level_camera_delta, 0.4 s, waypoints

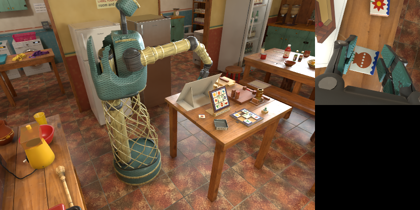R 422 924 1870, -34 92 -19, -48 0 88, 51. Base. Camera 1001, -2 53 85, 100 5 0

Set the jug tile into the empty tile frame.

R529403453512541478490 B500500500
